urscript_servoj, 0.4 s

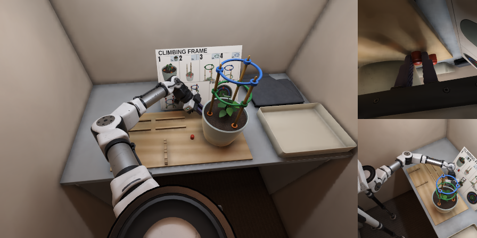R joints -35 73 96 74 -123 -69 -97, 771 -192 830, -26 -69 -67, 94 -35 0, 17. Torso joints 677. Camera 245 -7 1462, 62 -6 -78, -10 -100 0
servoj([-0.6134, 1.2764, 1.6681, 1.2945, -2.1538, -1.1966, -1.6893])
rq_move(216)
set_torso([0.677])

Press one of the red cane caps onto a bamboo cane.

servoj([-0.6330, 1.3668, 1.6382, 1.3486, -2.2013, -1.2003, -1.7589])
rq_move(254)
